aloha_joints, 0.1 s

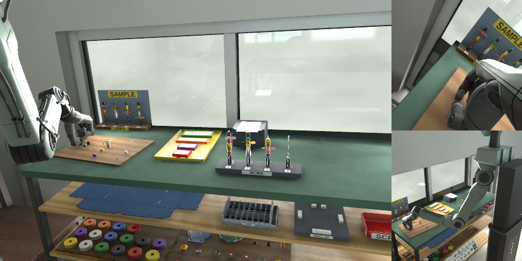R joints -34 18 85 -20 -68 31, 631 309 12, 5 1 -100, 100 7 5, 0, tips 22 43 128, 24 68 131, 8 53 82, -13 49 73. Torso joints 672. Base. Camera -364 -591 466, 88 35 -32, 35 -94 -6
[-0.588, 0.314, 1.492, -0.345, -1.195, 0.546, 0.00, 0.022, 0.043, 0.128, 0.024, 0.068, 0.131, 0.008, 0.053, 0.082, -0.013, 0.049, 0.073, 0.672, 0.000, 0.000, 0.000]

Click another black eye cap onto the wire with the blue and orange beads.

[-0.588, 0.316, 1.512, -0.342, -1.216, 0.538, 0.00, 0.022, 0.045, 0.128, 0.024, 0.067, 0.130, 0.008, 0.052, 0.082, -0.013, 0.050, 0.073, 0.672, 0.000, 0.000, 0.000]
